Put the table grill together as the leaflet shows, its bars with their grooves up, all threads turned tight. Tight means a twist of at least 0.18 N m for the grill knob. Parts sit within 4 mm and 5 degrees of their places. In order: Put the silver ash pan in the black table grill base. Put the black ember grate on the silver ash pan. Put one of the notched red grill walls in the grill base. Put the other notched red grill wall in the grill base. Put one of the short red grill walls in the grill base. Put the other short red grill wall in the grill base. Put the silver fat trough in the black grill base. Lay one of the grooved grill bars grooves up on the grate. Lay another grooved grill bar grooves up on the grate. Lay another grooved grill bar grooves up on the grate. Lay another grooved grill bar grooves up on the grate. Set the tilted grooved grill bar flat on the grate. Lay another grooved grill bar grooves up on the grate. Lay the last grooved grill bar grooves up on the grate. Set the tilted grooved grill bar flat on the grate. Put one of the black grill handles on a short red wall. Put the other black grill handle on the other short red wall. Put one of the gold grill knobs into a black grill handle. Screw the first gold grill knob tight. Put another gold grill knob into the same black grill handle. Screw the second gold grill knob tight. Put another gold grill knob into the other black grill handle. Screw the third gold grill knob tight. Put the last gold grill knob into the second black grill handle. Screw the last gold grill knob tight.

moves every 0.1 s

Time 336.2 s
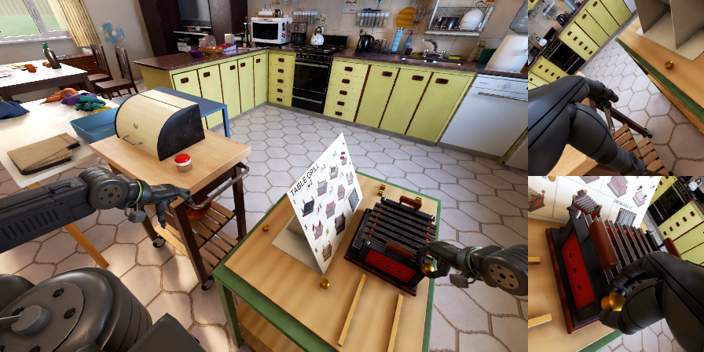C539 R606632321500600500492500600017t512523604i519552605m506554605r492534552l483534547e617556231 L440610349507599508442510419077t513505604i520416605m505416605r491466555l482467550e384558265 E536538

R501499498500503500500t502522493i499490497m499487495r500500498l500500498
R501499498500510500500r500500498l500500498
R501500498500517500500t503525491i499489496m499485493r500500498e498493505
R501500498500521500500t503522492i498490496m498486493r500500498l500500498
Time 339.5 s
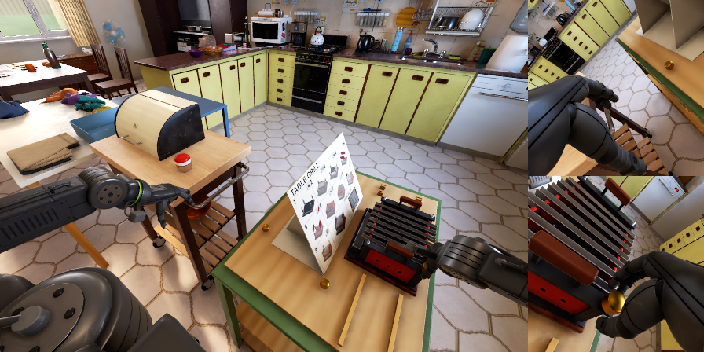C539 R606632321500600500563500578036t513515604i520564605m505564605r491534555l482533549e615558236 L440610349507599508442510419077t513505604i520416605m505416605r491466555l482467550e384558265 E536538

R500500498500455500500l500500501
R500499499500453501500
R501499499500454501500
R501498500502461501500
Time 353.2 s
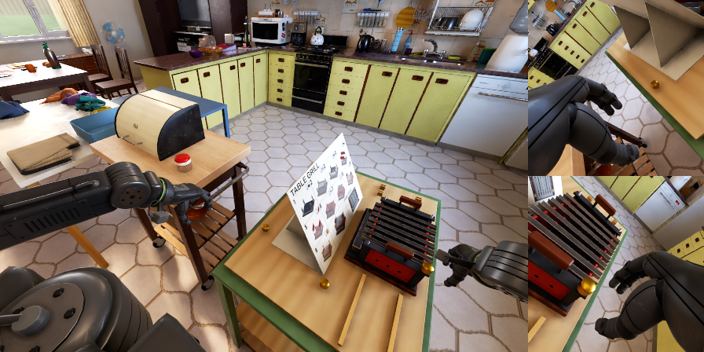C539 R607618309501600503558497581040t512513604i520566605m506566605r491534555l482532550e619549225 L459608344506600507435509425051t513492604i520429605m505428605r491466555l482467550e385557273 E536538

R503489445502478499500 L560515483499509501500t500498500i500502500m500503500r500499500
R503490445502478499500 L560515483500509500500t500495500i500505500m500505500r500500501
R503491445502478499500 L560515483500508500500t499500500i500501500m500501500r500500501
R503491445502478500500 L560515483500508500500t500495500i500502500m500502500r500500499
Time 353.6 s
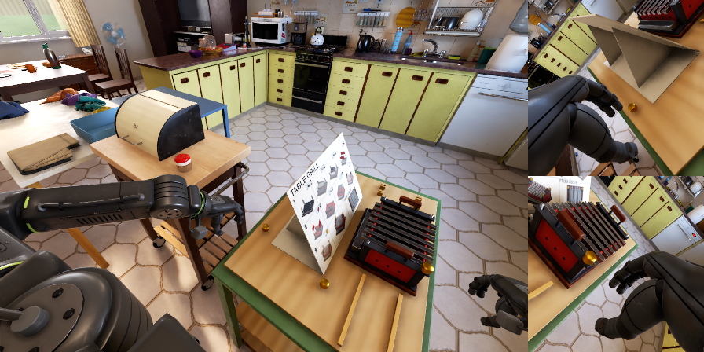C539 R608614290502600507535493594040t512513604i520566605m506566605r491534555l482532550e623548200 L480614339505600506427508432043t513488604i520432605m505432605r492466556l482467550e390558292 E536538

R503491444502477500500 L559515483499509501500t500499500i500502500m500502500r500500499
R503491445502478500500 L559515483499509501500t500497500
R503492449502479499500 L559515484499509501500t500501500r500500501
R502493456502482499500 L559515484500508500500
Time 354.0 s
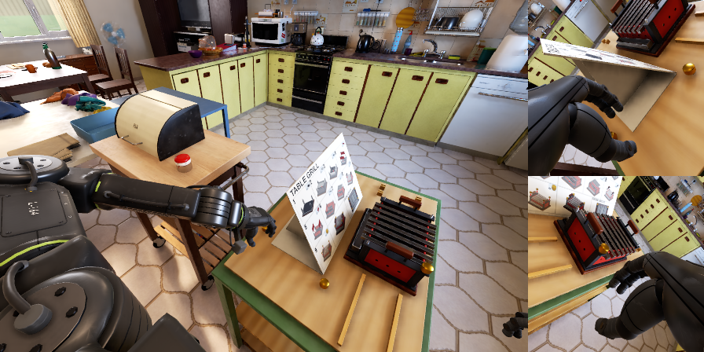C539 R609611272501600510509490599040t512513604i520566605m506566605r491534555l482532550e619552175 L501619334504600504420505440039t513486605i520434605m505434605r492466555l482467550e404558315 E536538

R501495471502488500500 L559515484500508500500e563500552
L559516483500509500500e566501545
L559515485500509501500e568503538
L559516485499509501500e568507530
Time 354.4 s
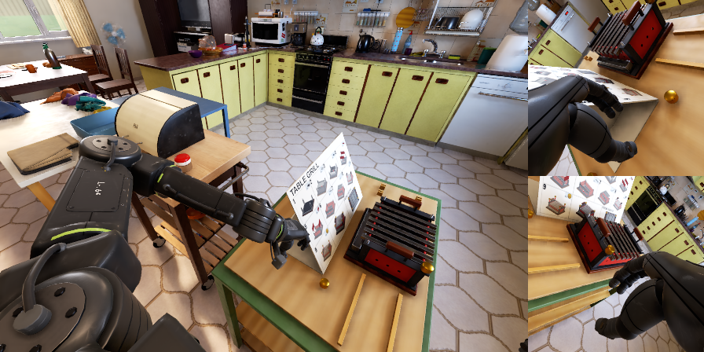C539 R609610267500599511502489599040t512513604i520566605m506566605r491534555l482532550e615555165 L522625328503600503414504449040t513487605i520434605m505434605r492466556l482467550e427559331 E536538

L559516484499508500500
L556519484499508500500
L546530487500507500500
L533542491500505500500
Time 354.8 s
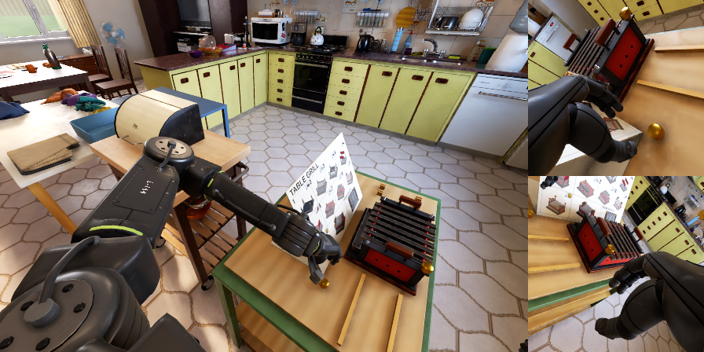C539 R609610266500599511502489599040t512513604i520566605m506566605r491534555l482532550e614555165 L541633323502600502410503457040t513487605i520434605m505434605r492466556l482467550e450563338 E536538

L518548495e527530498
L507546498e515527496
L500531500
L497516501
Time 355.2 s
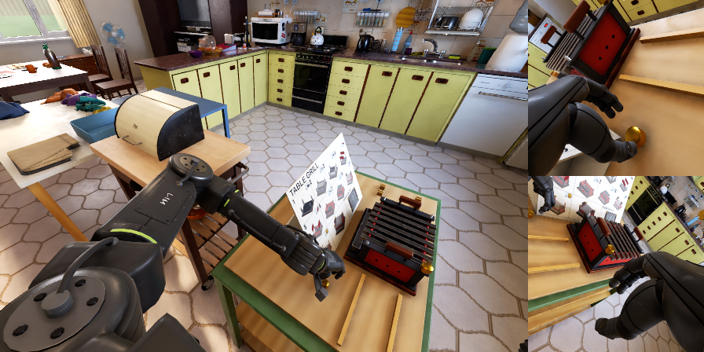C539 R609611266500599511502489599040t512513604i520566605m506566605r491534555l482532550e614555165 L545648322502600502409503459040t513487605i520434605m505434605r492466556l482467550e458573337 E536538

hold
hold
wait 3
R498499500
L499499501
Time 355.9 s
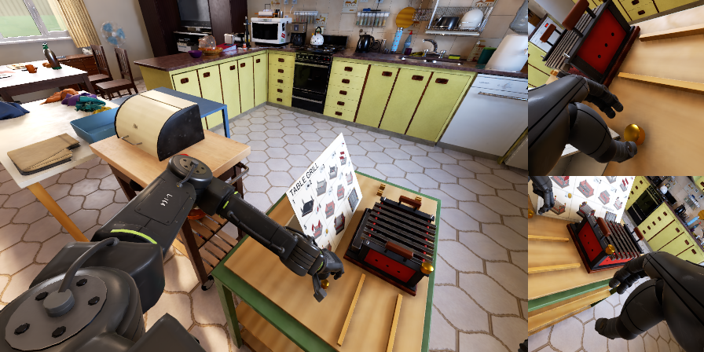C539 R609611266500599511502489599040t512513604i520566605m506566605r491534555l482532550e614555165 L544648322503600502409503458040t513487605i520434605m505434605r492466556l482467550e457574337 E536538

R498499500
hold
hold
L498506501
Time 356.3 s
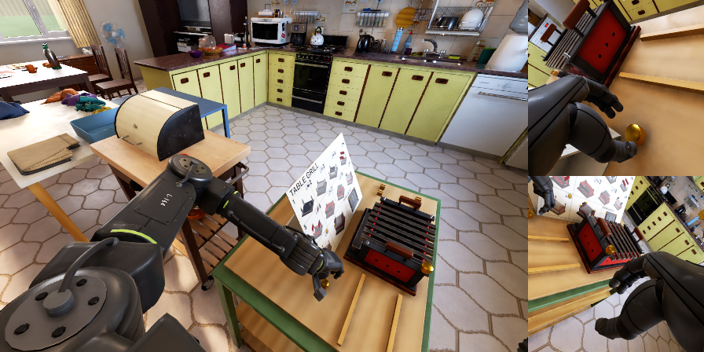C539 R609611267500599511502489599040t512513604i520566605m506566605r491534555l482532550e614555166 L544648323503600502409503458040t513487605i520434605m505434605r492466556l482467550e457574337 E536538

L497512502500500499500
L497516501
L498515500
L499513500
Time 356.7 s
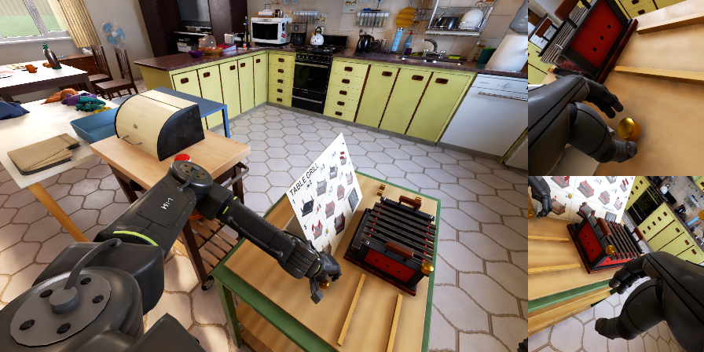C539 R609610267500599511502489599040t512513604i520566605m506566605r491534555l482532550e615555166 L544654323503600502409504458040t513487605i520434605m505434605r492466556l482467550e457577336 E536538

L499511500
L500507499
L499504499
L499502499
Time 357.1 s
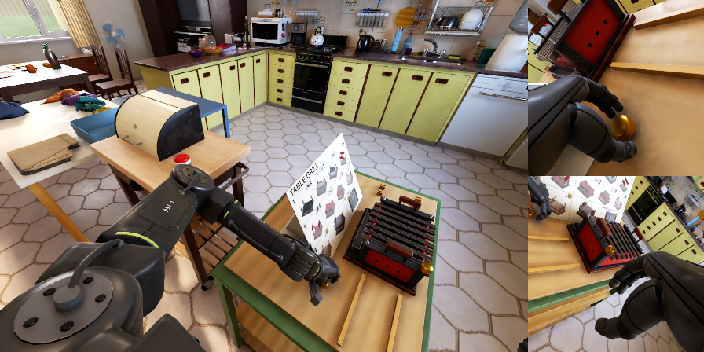C539 R609611267500599511502489599040t512513604i520566605m506566605r491534555l482532550e614555166 L544656323503600502409504458040t513487605i520434605m505434605r492466556l482467550e457579335 E536538

hold
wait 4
L500499499
hold
hold
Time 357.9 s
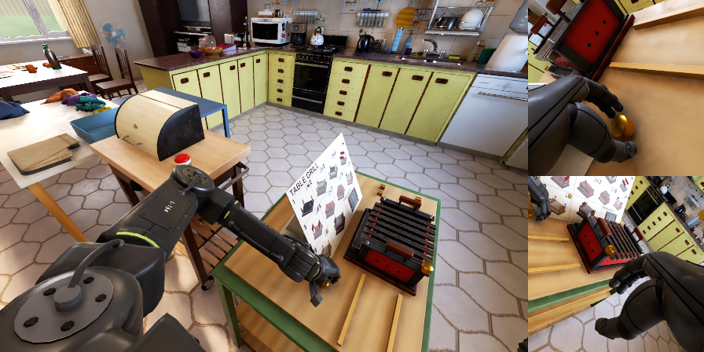C539 R609611267500599511502489599040t512513604i520566605m506566605r491534555l482532550e614555166 L544657323503600502409504458040t513487605i520434605m505434605r492466556l482467550e458579335 E536538

hold
Lt500498500i500503500m500503500
Lt500495500i500505500m500505500
Li500505500m500505500
Lt500496500i500506500m500505500
Lt500496500i500506500m500505500
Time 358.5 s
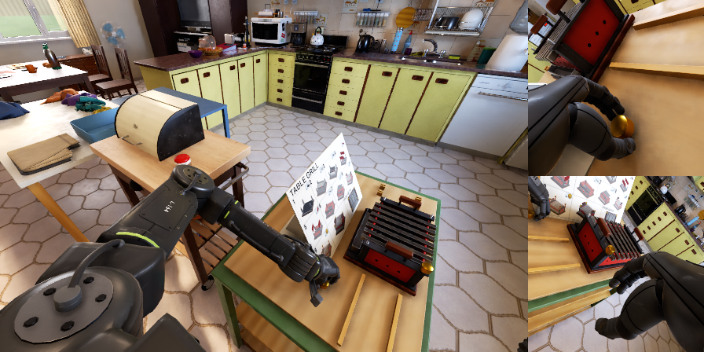C539 R609611267500599511502489599040t512513604i520566605m506566605r491534555l482532550e614555166 L544657323503600502409504458030t513482605i520440605m505439605r492466556l482467550e458579335 E536538

Lt500496500i500506500m500505500
Lt500496500i500506500m500505500
Lt500495500i500506500m500505500
Lt500500499i500502500m500506500
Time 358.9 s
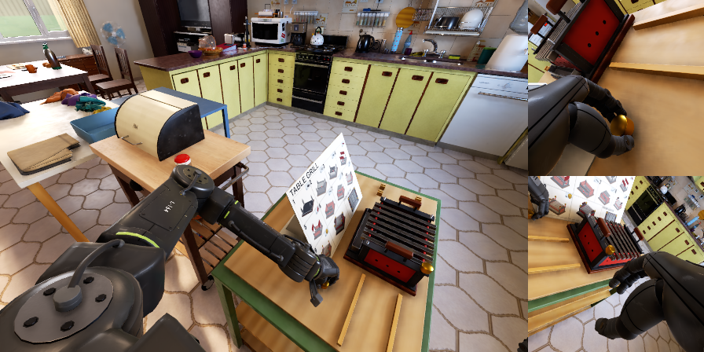C539 R609611267500599511502489599040t512513604i520566605m506566605r491534555l482532550e614555166 L544656323503600502409504458021t513479605i520446606m505445606r492466556l482467550e458579335 E536538

Lm500506500
Lt500495499i499504499m500501499r500500499
Lt501490499i499505499m500501499r500500498l501500498
Lt500491499m500500499r500500497
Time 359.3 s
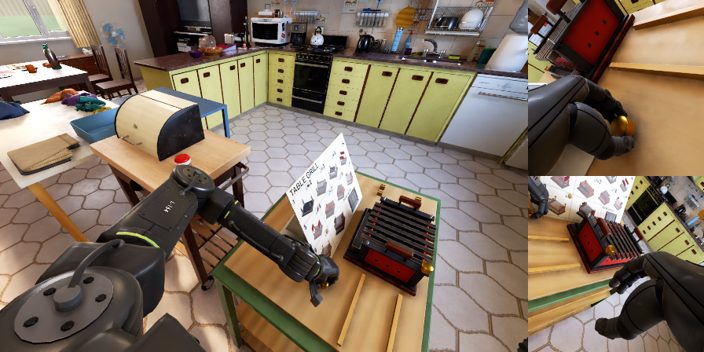C539 R609611267500599511502489599040t512513604i520566605m506566605r491534555l482532550e614555166 L544657323503600502409504458020t513479604i520447606m505447605r492466555l482467549e458579335 E536538

L499499499m500501499
L499497499m500502499r500500498l500500498
L499494500t501493499r500500498
L499489500
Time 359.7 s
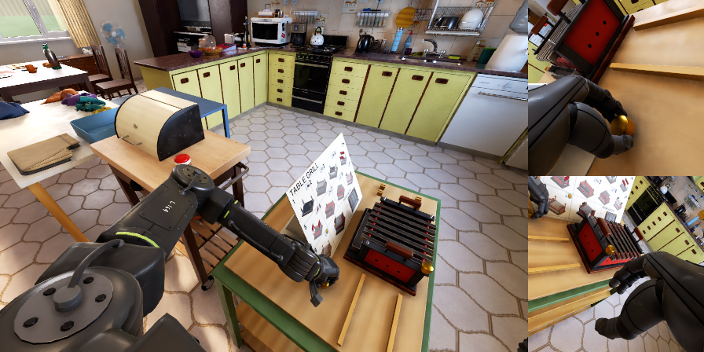C539 R609611267500599511502489599040t512513604i520566605m506566605r491534555l482532550e614555166 L544656323503600502409504458019t512479605i520447606m505447605r492466552l482467547e457579335 E536538

L499479500r500499498l500499499e500486504
L501469501500499500500e500479506
L508460505500496500500t501492498i499506498l500499499
L516456509500492500500m500503499r500499498l500499499
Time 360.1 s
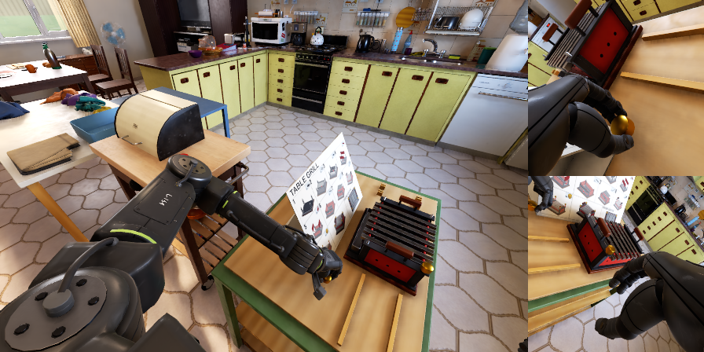C539 R609610267500599511502489599040t512513604i520566605m506566605r491534555l482532550e614555165 L545646324504600502410504457019t512479605i520447606m505447605r492465551l482466546e457572337 E536538

L527457516500487500500t501491498
L537460521500482500500l500500499e534482502
L543464525500479500500e544485499
L546465526500478500500e546484497
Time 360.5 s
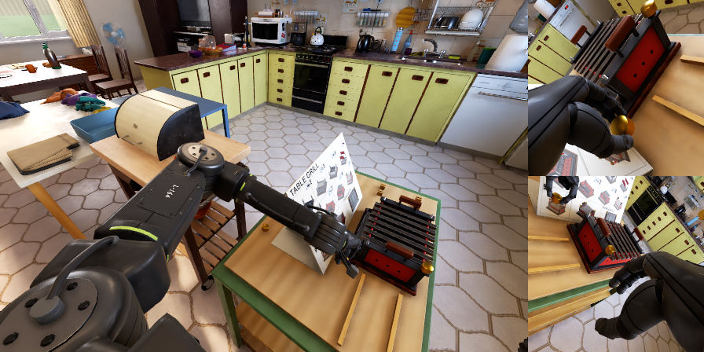C539 R609610267500599511502489599040t512513604i520566605m506566605r491534555l482532550e614555166 L557632331503600502420504440019t512479605i520447606m505447605r492465549l482466545e467566338 E536538

L546466526500478500500e549487493
L544469525500479500500e548490490
L536486521501483500500e540498489
L526504515501487499500e533507489
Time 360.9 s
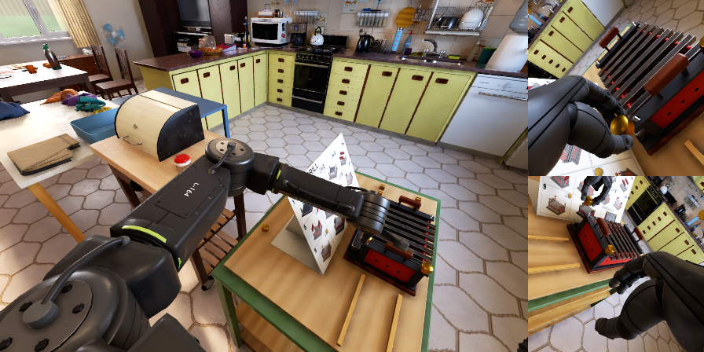C539 R609611267500599511502489599040t512513604i520566605m506566605r491534555l482532550e614555166 L572623340502600502437502422019t512479605i520447606m505447605r492465549l482466544e483563335 E536538

L514511509e518507493
Le510505496
L499502501501499499500
L498500500
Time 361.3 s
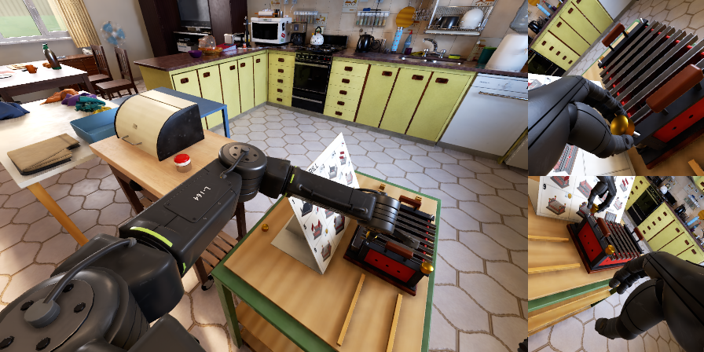C539 R608610266500599511502489599040t512513604i520566605m506566605r491534555l482532550e614555165 L576625342502600503442503418019t512479605i520447606m505447605r492465549l482466544e487564334 E536538

hold
L499500500
L499500500499500499500
L498501501497500498500
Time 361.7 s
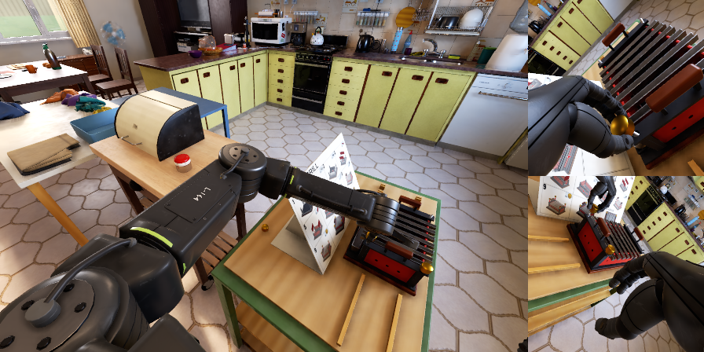C539 R609611267500599511502489599040t512513604i520566605m506566605r491534555l482532550e614555165 L576626342503600502442503418019t512479605i520447606m505447605r492465549l482466544e487565334 E536538

L498502501
L498504501
L498504500
L499504499
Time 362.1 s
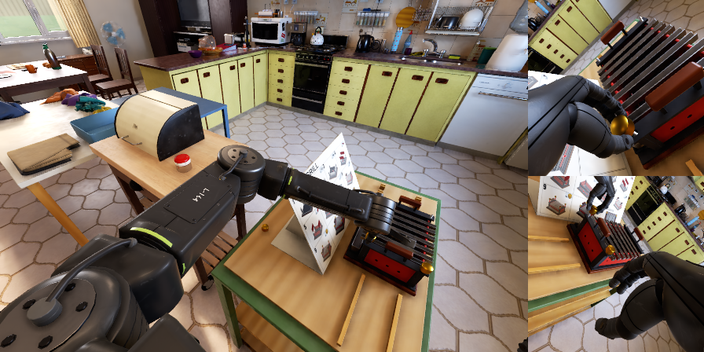C539 R609611266500599511502489599040t512513604i520566605m506566605r491534555l482532550e614555165 L576627342504600500443503418019t512479605i520447606m505447605r492465549l482466544e487566334 E536538

L499504499t502491498r500500499
L498504500
L498504500
L498504500
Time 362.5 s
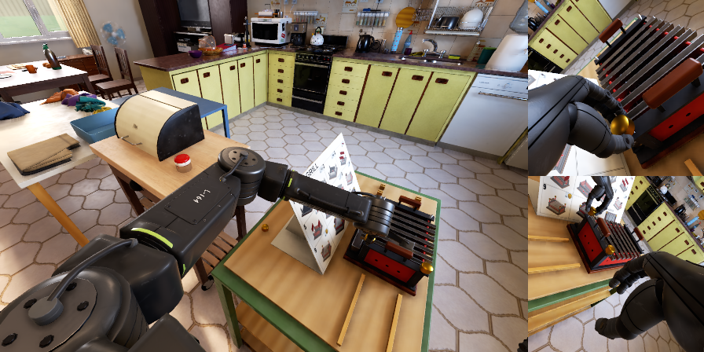C539 R609611267500599511502489599040t512513604i520566605m506566605r491534555l482532550e614555166 L576629342504600500443502418019t513478605i520447606m505447605r492465548l482466544e487567334 E536538

R498499500 L499505500
L499503500
hold
L499500499
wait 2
Lt501496499i500503499m500501499
Lt501500500i500501500m500501500
Lt500501500i500499500m500499500
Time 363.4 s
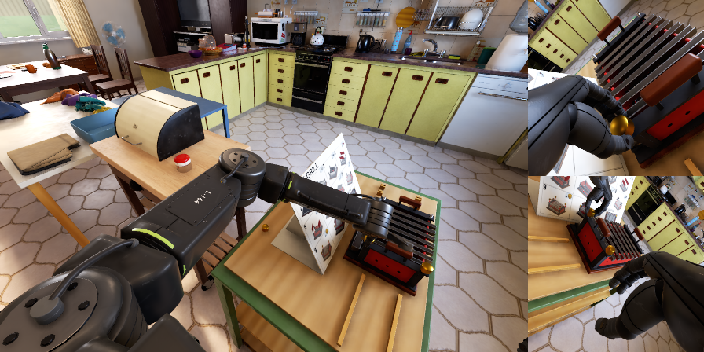C539 R609611267500599511502489599040t512513604i520566605m506566605r491534555l482532550e614555165 L576630342504600500443503418021t513480605i520446606m505447605r492465548l482466544e487567333 E536538

Lt500502500i500498500m500498500
Lt500502500i500497500m500497500
L499500500t500503500i500497500m500497500
Lt500507500i500491500m500491500r500501502l500500501
Lt500504500r500501504l500500503
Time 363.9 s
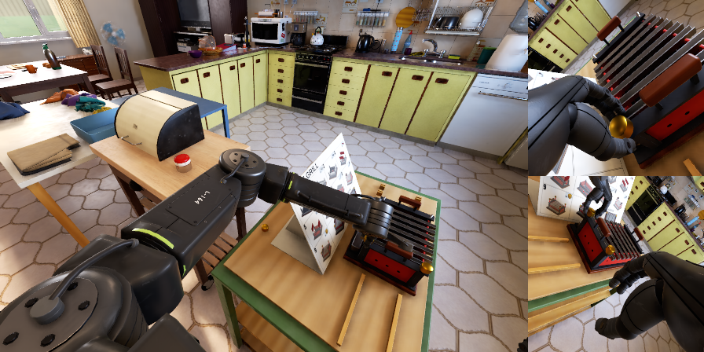C539 R608611267500599511502489599040t512513604i520566605m506566605r491534555l482532550e614555165 L576630342504600500443503418032t513485605i520440606m505440605r492465549l481466545e487568333 E536538

Lr500501503
hold
Lr500500502l500500501
Lt500499500l500500501
L494500503501500501500i500501500l500500501
L486500508502500502500r500500503l501501502
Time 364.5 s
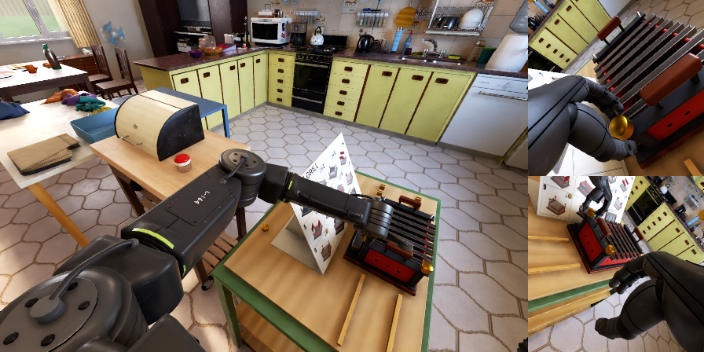C539 R608611267500599511502489599040t512513604i520566605m506566605r491534555l482532550e614555165 L575630343504600501443503418036t513485605i520436606m505436605r492466553l481466548e487568333 E536538

L481501507503500502500l501501502
L481500498
L490500489
L505499483
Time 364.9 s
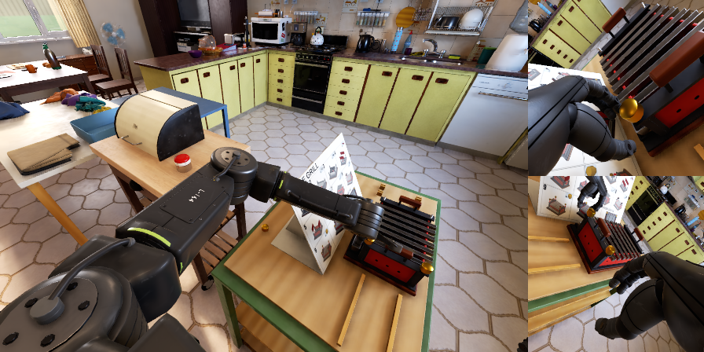C539 R609610266500599511502489599040t512513604i520566605m506566605r491534555l482532550e614555165 L570631343502600503442504418036t513485605i520437606m505436605r492466555l482467550e483567335 E536538

L517500482e520500493
L524500480e527500490
L525499489i500505499
L524498508i500504499
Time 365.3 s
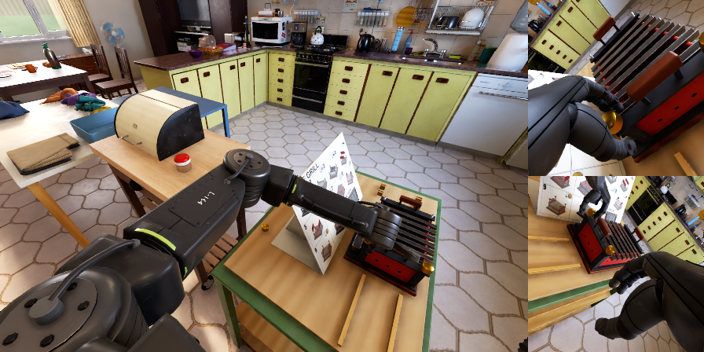C539 R608610266500599511502489599040t512513604i520566605m506566605r491534555l482532550e614555165 L577631337502600503443503418038t513485605i520436606m505433606r492466556l482467550e490567332 E536538

L510498525i500501500m500504500
L488499533i500499500m500501500
L470500521i500499500
L463500500e471496512
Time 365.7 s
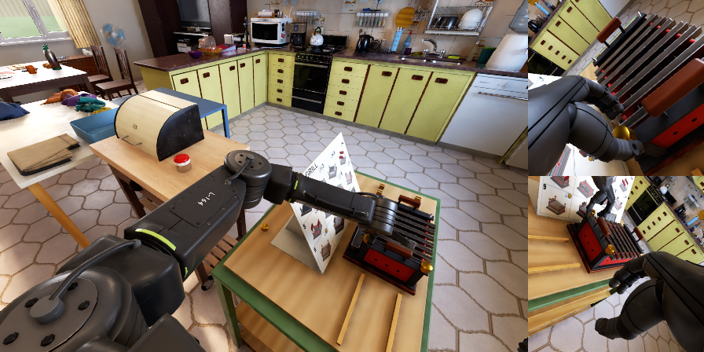C539 R608610267500599511502489599040t512513604i520566605m506566605r491534555l482532550e614555166 L576630346502600503442503418042t519491605i520437605m505436605r492466556l482467550e488568333 E536538

L474500484t493493499
L496499477t498497499
L514499478t500499500
L524500479t500501500
